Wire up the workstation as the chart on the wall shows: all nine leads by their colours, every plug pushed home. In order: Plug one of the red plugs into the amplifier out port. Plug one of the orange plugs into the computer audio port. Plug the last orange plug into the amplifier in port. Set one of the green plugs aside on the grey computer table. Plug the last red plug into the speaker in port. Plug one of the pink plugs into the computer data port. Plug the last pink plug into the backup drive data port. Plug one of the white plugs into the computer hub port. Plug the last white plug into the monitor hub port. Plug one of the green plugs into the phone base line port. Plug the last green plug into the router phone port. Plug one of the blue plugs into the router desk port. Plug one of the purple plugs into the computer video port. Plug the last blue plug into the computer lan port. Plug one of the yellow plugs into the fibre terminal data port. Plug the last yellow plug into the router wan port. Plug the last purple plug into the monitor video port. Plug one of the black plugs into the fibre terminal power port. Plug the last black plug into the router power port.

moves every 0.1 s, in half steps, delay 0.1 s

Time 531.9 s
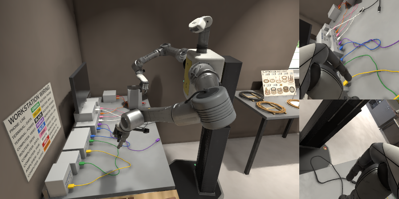C525 R491641590485598486569500427017t515527634i516574635m507547580r489544571e543563663 L467646427466594493521500402020t514474634i516424635m507453580r489456571e551558361

L556508562500556504500
L552508558500558504500
L548508554502558504500
L546506552504558502500
L546506550502558502500
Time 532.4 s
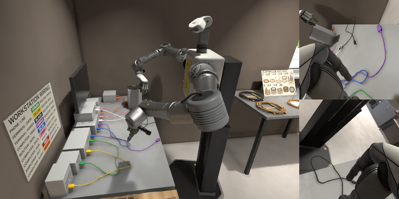C525 R491641590485598486569500427017t515527634i516574635m507547580r489544571e543563663 L482648445462591514465500406020t514474634i516424635m507453580r489456571e546564362

L542508548502558504500
L540508548504558502500
L540506548504558502500
L540508546504556502500
L540510546504556502500
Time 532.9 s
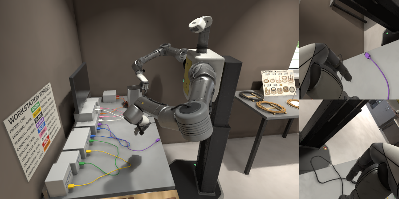C525 R491641590485598486569500427017t515527634i516574635m507547580r489544571e543563663 L492650457471590533425500434020t514474634i516424635m507453580r489456571e539574364

L538514546504558502500e442550534
L536516546504558500500
L536520546504556500500
L536524546504556500500
L536530546504556500500
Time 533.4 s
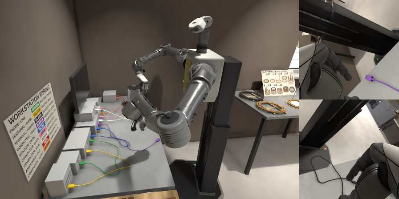C525 R491641590485598486569500427017t515527634i516574635m507547580r489544571e543563663 L503654470491587548402500482020t514474634i516424635m507453580r489456571e525587373

L534538546504556500500
L532546544504556500500
L532552542502556500500
L530556540502552500500
L528556538502544500500
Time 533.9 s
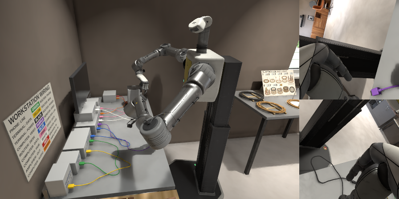C525 R491641590485598486569500427017t515527634i516574635m507547580r489544571e543563663 L513668484521585549408500540020t514474634i516424635m507453580r489456571e508607395

L526548532502536500500
L522538524502526500500
L512522512500514500500
L506506504
hold
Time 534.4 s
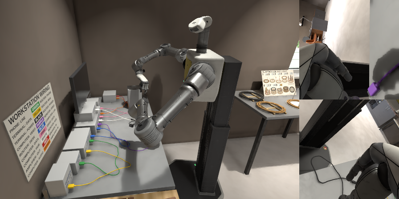C525 R491641591485598486569500427017t515527634i516574635m507547580r489544571e544563663 L518678490534584543421500561020t514474634i516424635m507453580r489456571e504615406

hold
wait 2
L500500496
L500500494
hold
hold
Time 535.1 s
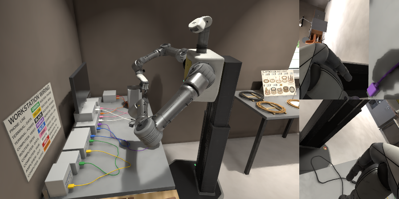C525 R491641591485598486569500427017t515527634i516574635m507547580r489544571e544563663 L518678490533584543421500561020t514474634i516424635m507453580r489456571e504614406

hold
L504524502500504500500
L506550506500506500500
L504552506
L502544500e504514514
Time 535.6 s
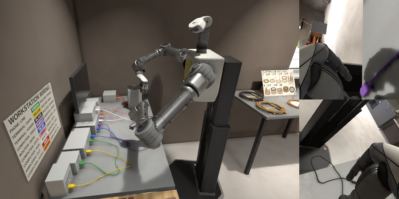C525 R491641591485598486569500427017t515527634i516574635m507547580r489544571e544563663 L519686491535584542423501563020t514474634i516424635m507453580r489456571e505619409

L502532498
L502522498
L502510498
L502502498
hold
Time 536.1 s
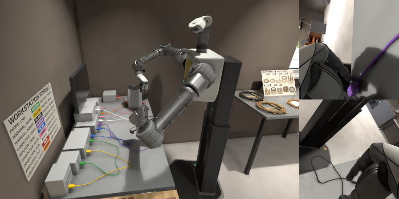C525 R491641591485598486569500427017t515527634i516574635m507547580r489544571e543563663 L519691491535584542423500563019t514474634i516425635m507453580r489456571e506620410

hold
Lt501497500i500503500
Lt501496500i500504500
Lt501496500i500505500
Lt500496500i500505500
Li500505500
Lt501497500i501506500
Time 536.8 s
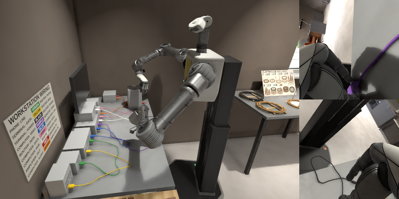C525 R491641591485598486569500427017t515527634i516574635m507547580r489544571e543563663 L519691491535584542423500563012t515469634i516429636m507453580r489456571e506620410

Lt501497500i501506500
Lt501497500i501507499
Lt501497500i501508499
Lt500501500i501503499
Lt501491498i502511497m500500499r500500499
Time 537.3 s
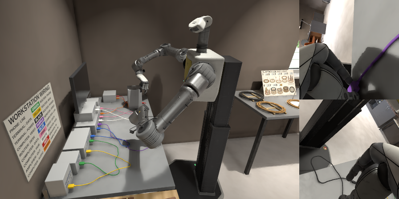C525 R491641591485598486569500427017t515527634i516574635m507547580r489544571e543563663 L519691491535584542423501563007t516466634i517434636m507453580r489456571e506620410

Lt502481494i504520493m500500496r500500497
Lt503474490i505525489
Lt502476491m500500496r500500497
Lt502479492i504522491m500500497r500500497
Lt501482494i503519493m500500497r500500497
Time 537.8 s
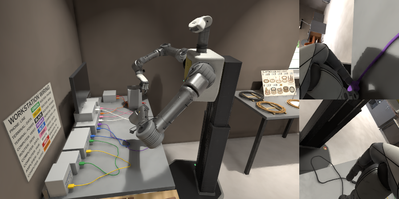C525 R491641591485598486569500427017t515527634i516574635m507547580r489544571e543563663 L519691491535584542423500563004t516465634i517436635m507453576r489456567e506620410

Lt502479493i504522492m500500497r500500497
Lt502476491i504524490m500500497r500499497
Lt503475491i505525490m500500497r500499497
L502492500t502479492i504522491m500500497r500499497
L502478500t502477491i504524490m500500497r500499498
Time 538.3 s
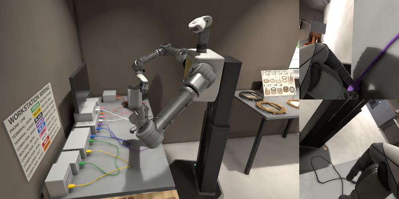C525 R491641591485598486569500427017t515527634i516574635m507547580r489544571e543563663 L519691491535584542423500563005t516465634i517436635m507452570r489455562e506620410

L492452504502494500500t501483495i503517494m500499497r500499498
L476424514502484500500t501489497i502512496r500499499
L464408524500472500500t501488497i502513496r500499499
L454402532500460500500t502484495i503515495
L448404534500452498500t502481494i503518494
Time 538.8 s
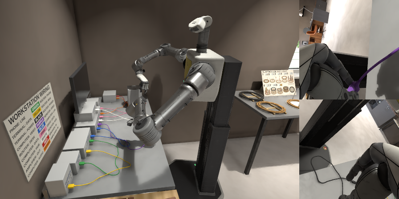C525 R491641591485598486569500427017t515527634i516574635m507547580r489544571e543563663 L511671496524584548411499546006t516465634i517435636m507451568r489453560e502611406

L446410536502448498500t502479493i503520492
L444420540502446498500t502477492i503523491
L440430542502446498500t503475490i505525489
L436442544502446500500t503475490e490480496
L436454546502446500500t503475490e490486502
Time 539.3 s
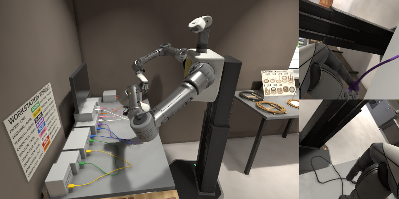C525 R491641591485598486569500427017t515527634i516574635m507547580r489544571e544563663 L494651508499584554400500499005t516464634i517436636m507451567r489453560e499604403

L434466548502446500500t503475491e492496508
L432476550502446500500t503476491e492504514
L432484552504444502500t503475491e492510520
L430492552502444502500t503475491
L430496552502446502500t503475491
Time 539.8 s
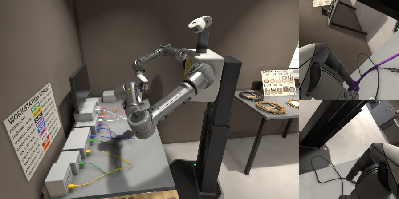C525 R491641591485598486569500427017t515527634i516574635m507547580r489544571e544563663 L476645520476584548411500455005t516465634i517436635m507451567r489453560e497604406

L430498554502446502500t503475491
L428498554502444502500t503475491
L426498552502444502500t503475491
L424498548502446502500t503475490
L418498546502446504500t503475490
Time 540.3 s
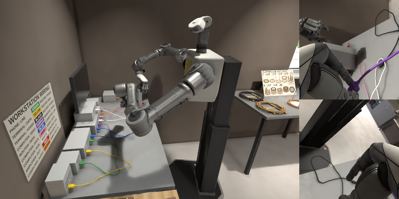C525 R491641591485598486569500427017t515527634i516574635m507547580r489544571e544563663 L454645534456585530444500417005t516465634i517436635m507451567r489453560e494609418

L410498540502444504500t503475490
L402498532500444504500t503475491
L394500520500446504500t502475491
L388500506500448504500t503475491
L394508496500454504500t503475491
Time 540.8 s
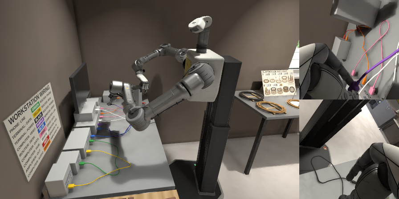C525 R491641591485598486569500427017t515527634i516574635m507547580r489544571e544563663 L427645541447585505490500400005t516465634i517436635m507451567r489453560e491616437

L410520494502464504500t503475490i504524490
L438532494502476502500t503475490
L468540496t503475490
L488546498500496504500t503475490i502525489
L494552498t503476491
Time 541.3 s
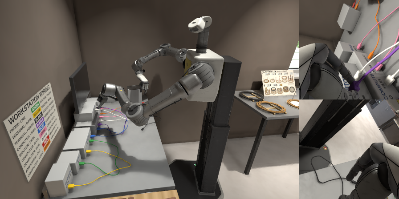C525 R491641591485598486569500427017t515527634i516574635m507547580r489544571e544563663 L408653540447585493514500401005t516464634i520436636m507451567r489453560e490617450

L494550496t503476491
L494540498t503478492i503522491
L496526498t503480493i503520492
L496514498t502487496i502513496
L498506498t502489497i502511497
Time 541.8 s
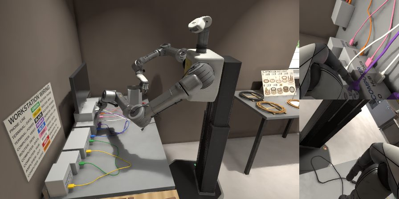C525 R491641591485598486569500427017t515527634i516574635m507547580r489544571e544563663 L406664540446584493514500401005t516465634i517435636m507451567r489453560e492621453

hold
Li502512496
hold
hold
hold
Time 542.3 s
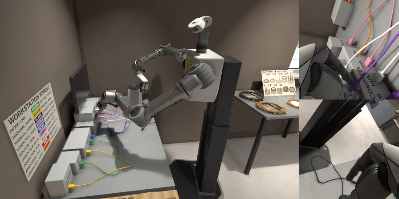C525 R491641591485598486569500427017t515527634i516574635m507547580r489544571e544563663 L406665540446584493514500401006t516465634i517435636m507451567r489453560e493621453

hold
L504496498
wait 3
L500498496
L498498494
L496496494500498500500
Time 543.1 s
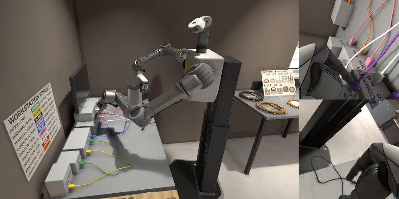C525 R491641591485598486569500427017t515527634i516574635m507547580r489544571e544563663 L406665540446584493514500401006t516465634i517435636m507451567r489453560e493621453

L496496496
L496498498
L494498498
L494496496
L494496496t503487496i501513496
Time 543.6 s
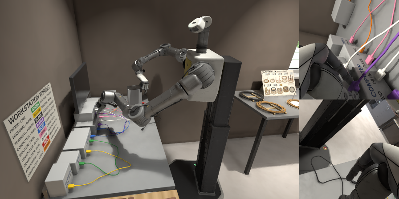C525 R491641591485598486569500427017t515527634i516574635m507547580r489544571e544563663 L404665540446584492515500401006t516465634i517435636m507451567r489453560e492620454

Lt503485495i502516495
Lt504482494i503518493
Lt504481494i504521492
Lt504479492i504524490
Lt504476491i504526489
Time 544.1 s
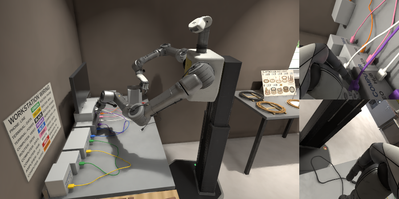C525 R491641591485598486569500427017t515527634i516574635m507547580r489544571e544563663 L404664540446584492515500401005t516464633i518435636m507451567r489453560e492620454

hold
hold
hold
L506500496
L512500496
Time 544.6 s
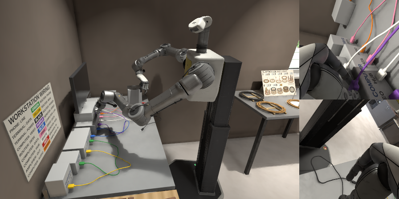C525 R491641591485598486569500427017t515527634i516574635m507547580r489544571e543563663 L404665540446584492515500401005t516464634i517435636m507451567r489453560e492620454

L514498498t504479493i504522492
L512496500t503487496i502515495
Lt503490497i502512496
Lt503490497
Lt503489497
